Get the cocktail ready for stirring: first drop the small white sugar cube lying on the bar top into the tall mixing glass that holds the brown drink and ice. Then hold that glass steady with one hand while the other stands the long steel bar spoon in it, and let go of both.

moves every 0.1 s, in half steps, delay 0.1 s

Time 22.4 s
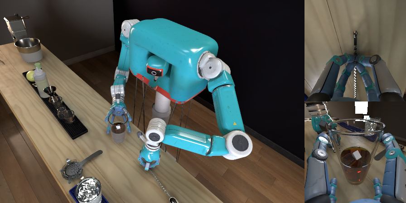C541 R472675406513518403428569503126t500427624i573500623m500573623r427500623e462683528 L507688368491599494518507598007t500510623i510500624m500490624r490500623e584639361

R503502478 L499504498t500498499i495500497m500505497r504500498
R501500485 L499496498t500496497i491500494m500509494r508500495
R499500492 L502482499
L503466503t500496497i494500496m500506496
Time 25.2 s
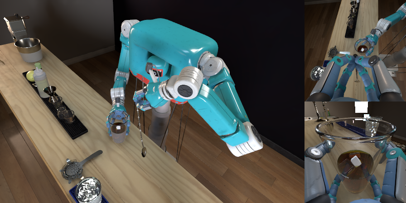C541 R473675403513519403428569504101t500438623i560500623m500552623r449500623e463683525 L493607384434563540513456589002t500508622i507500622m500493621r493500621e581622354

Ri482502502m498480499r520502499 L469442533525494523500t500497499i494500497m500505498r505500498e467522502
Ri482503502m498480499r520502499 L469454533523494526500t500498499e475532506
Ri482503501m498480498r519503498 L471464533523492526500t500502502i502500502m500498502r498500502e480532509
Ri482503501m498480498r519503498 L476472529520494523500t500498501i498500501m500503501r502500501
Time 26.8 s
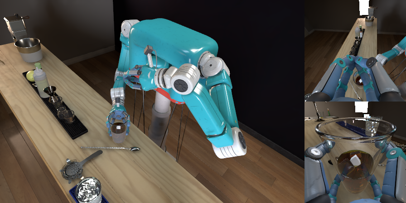C541 R473675403513520403428569504101t500438623i560500623m500552623r449500623e463683525 L484594394419535548520440577000t500507624i507500624m500493624r493500624e574630356

Rt499510502i484505502m496481499r518505499 Li493500496
Rt499510502i484505502m496481499r519505498 Lm500507496
Rt499510502i484505502m496481499r519505498 L492500494500496494500t500499498i496500497m500503497r503500497
Rt499510502i485505502m496481499r519505498 L481504487498494488500t500507499i506500499m500494498r495500499
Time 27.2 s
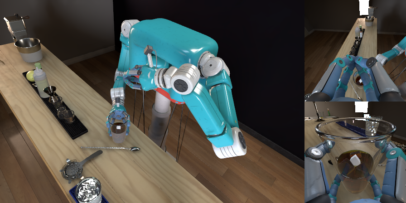C541 R473675403513520403428569504101t500437623i560500623m500552623r450500623e463683525 L483595393419536547518440578000t500507624i507500624m500493624r493500624e574629356

Rt499510501i485505501m496481498r519505498 L466512480496490480500t500513499i513500499m500487499r487500499
Rt499510501i485505501m496481498r518505498 L455522477495486472500t500513500i514500500m500486500r487500500
Rt499510501i485506501m495481498r518505498 L450530476494484468500i511500500
Rt499509502i485506502m495482499r518506499 L451534478494482468500
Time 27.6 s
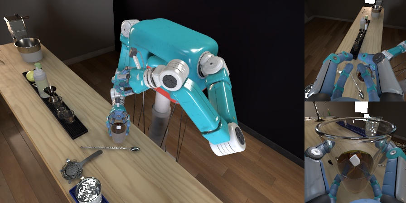C541 R473675403513520403428569504101t500438623i560500623m500552623r449500623e463683525 L474600388424553538499441581025t500520623i519500623m500481623r481500623e567620354

Rt499509502i485506502m495482499r518506499 L454540481494482468500t500501500i502500500
Rt499509502i486506502m495482499r518506499 L455546483494484468500m500500499
Rt499509502i486506502m495481499r519506498 L456552487494484468500
Rt499509502i486506502m495481499r519506498 L457556491494482468500
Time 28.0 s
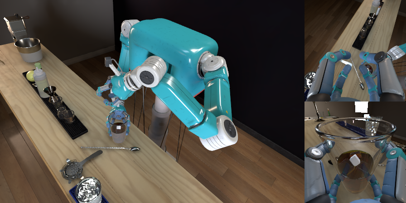C541 R473675403513520403428569504102t500437623i560500623m500552623r449500623e463683525 L464611384435572526475448582028t500521623i521500623m500479623r479500623e557614354

Rt499509501i486506501m495481498r519506498 L460560494494482468500
Rt499509501i486506501m495481498r518506498 L461564496494484468500m500500501
Rt499509501i486507501m495481498r518506498 L462568500494484468500
Rt499509501i486507501m495482499r518506498 L465570501494484468500
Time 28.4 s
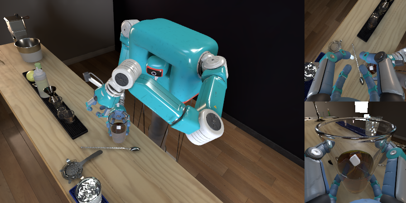C541 R473675403513520403428569504101t500437623i560500623m500552623r449500623e463683525 L455626383452587515454461580028t500521623i521500623m500479623r479500623e545612357

Rt499509501i487507501m494482499r518506498 L468574504494484468500
Rt499509502i487507502m494482499r518506499 L470578506494484468500
Rt499509502i487507502m494482499r518506499 L473580507494484468500
Rt499509502i487507502m494482499r518506499 L475584508494484468500
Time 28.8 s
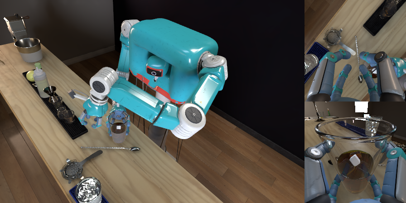C541 R473675403513520403428569504101t500437623i560500623m500552623r449500623e463683525 L449644383474596506437478574028t500521623i521500623m500479623r479500623e532612364

Rt499509502i487507502m494481499r519506498 L476586510493484471500
Rt499509502i487507502m494481499r519506498 L478588511493486473500
Rt499509502i487507502m494481499r519506499 L484592514496492482500e461538540
Rt499509501i487507501m494481498r518506498 L488596515e482550529
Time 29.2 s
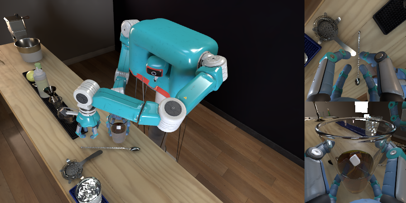C541 R473675403513520403428570504102t500437624i561500623m500552623r450500623e463683525 L445664386493600500427495568028t500521623i521500623m500479623r479500623e521618373

Rt499509501i487507501m494481498r518506498 L494588513e494546519
Rt499509501i487507501m494481498r518506498 L497572511e497540516
Rt499509502i487507502m494482499r518506499 L497554511
Rt499509502i487507502m494482499r518506499 L500536506
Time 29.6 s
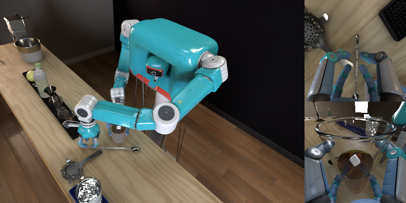C541 R473675403513520403428570504101t500437623i560500623m500552623r450500623e463683525 L443681388493600500427495568028t500521623i521500623m500479623r479500623e520626377

Rt499509502i487507502m494482499r518506499 L499516504
Rt499509502i487507502m494481499r519506499 L501504502
Rt499509501i487507501m494481499r519506498
Rt499509501i487507501m494481498r519506498
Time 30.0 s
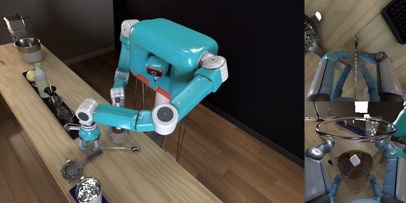C541 R473675403513520403428570504102t500437623i561500623m500552623r450500623e463683525 L443683388493600500427495568028t500521623i521500623m500479623r479500623e520628378

Rt499509501i487507501m494481499r518506498
Rt499509502i487507502m494482499r518506499 L503500503499500498500
Rt499509502i487507502m494482499r518506499 L506502504499500496500
Rt499509502i487507502m494482499r518506499 L506504504500500494500
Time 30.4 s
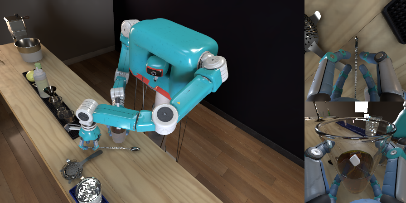C541 R473675403513520403428569504101t500437623i561500623m500552623r450500623e463683525 L444684389494600500427496568028t500521623i521500623m500479623r479500623e520628378

Rt499509501i487507502m494481499r519506498 L505504503500500494500
Rt499509502i487507502m494481499r519506498 L503506503
Rt499509501i487507501m494481498r518506498 L503506503499500496500
Rt499509502i487507502m494481499r518506499 L505506503501500496500
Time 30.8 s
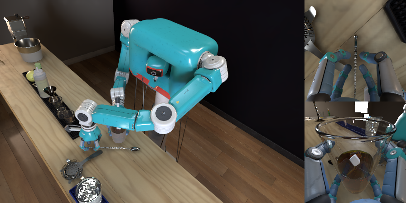C541 R473675403513520403428569504101t500437623i561500623m500552623r450500623e463683525 L445686389498600500427499568028t500521623i521500623m500479623r479500623e518628379

Rt499509501i487507501m494482499r518506498 L503504503501502496500
Rt499509502i487507502m494481499r518506499 L503506501
Rt499509501i487507501m494482499r518506498 L503506501
Rt499509502i487507502m494481499r518506499 L503506501
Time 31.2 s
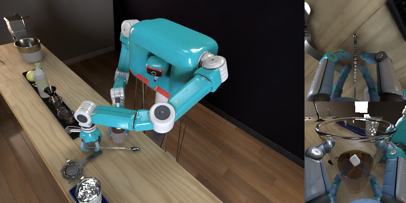C541 R473675403513520403428570504101t500437623i560500623m500552623r450500623e463683525 L445688389500600500428500569028t500521623i521500623m500479623r479500623e518628380

Rt499509502i487507502m494481499r518506499 L501506502
Rt499509501i487507501m494482499r518506498 L501506502
Rt499509502i487507502m494481499r519506498 L501496502r501500500
Rt499509501i487507502m494481499r520506498 Li499500500
